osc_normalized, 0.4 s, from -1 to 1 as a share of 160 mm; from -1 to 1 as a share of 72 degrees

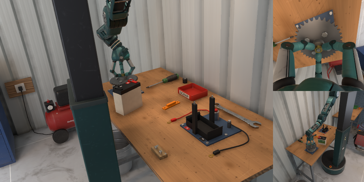R 98 449 95, 0 0 -100, -78 62 0, 23, tips 0 -20 136, 17 10 136, -17 10 136. Base. Camera -140 -801 573, 21 89 -41, 95 -28 -11

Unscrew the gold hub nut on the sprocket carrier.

[0.000, 0.000, 0.002, 0.000, -0.001, 0.011, 0.79, 0.000, 0.031, 0.000, -0.028, -0.017, -0.001, 0.028, -0.017, -0.001, 0.000, 0.000, 0.000]
